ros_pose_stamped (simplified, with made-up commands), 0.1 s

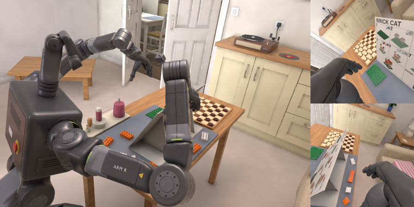R 459 -271 351, -1 32 -95, 100 -4 -2, 96, tips 15 -12 123, 21 106 124, 4 106 125, -13 107 122, -28 104 102. L 558 101 309, 0 0 -100, -100 0 0, 96, tips 15 12 123, 21 -106 124, 4 -106 125, -13 -107 122, -28 -104 102. Base. Camera -102 -798 785, 57 66 -49, 79 -61 8
right_pose: {position: {x: 0.4585, y: -0.2712, z: 0.3512}, orientation: {x: -0.711, y: -0.684, z: -0.109, w: 0.119}}
right_gripper: {position: 0.0960}
right_thumb: {thumb_x: 0.0149, thumb_y: -0.0120, thumb_z: 0.1231}
right_index: {index_x: 0.0211, index_y: 0.1056, index_z: 0.1242}
right_middle: {middle_x: 0.0039, middle_y: 0.1063, middle_z: 0.1253}
right_ring: {ring_x: -0.0125, ring_y: 0.1067, ring_z: 0.1216}
right_little: {little_x: -0.0281, little_y: 0.1044, little_z: 0.1022}
left_pose: {position: {x: 0.5578, y: 0.1006, z: 0.3093}, orientation: {x: 0.707, y: -0.707, z: -0.001, w: 0.000}}
left_gripper: {position: 0.0960}
left_thumb: {thumb_x: 0.0151, thumb_y: 0.0120, thumb_z: 0.1231}
left_index: {index_x: 0.0211, index_y: -0.1057, index_z: 0.1242}
left_middle: {middle_x: 0.0040, middle_y: -0.1062, middle_z: 0.1253}
left_ring: {ring_x: -0.0125, ring_y: -0.1069, ring_z: 0.1215}
left_little: {little_x: -0.0281, little_y: -0.1044, little_z: 0.1022}
base: {forward: 0.0000, left: 0.0000, turn_left: 0.000}

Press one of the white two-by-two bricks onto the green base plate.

right_pose: {position: {x: 0.4688, y: -0.2647, z: 0.3502}, orientation: {x: -0.709, y: -0.700, z: -0.060, w: 0.067}}
left_pose: {position: {x: 0.5578, y: 0.1006, z: 0.3086}, orientation: {x: 0.707, y: -0.707, z: -0.001, w: 0.000}}
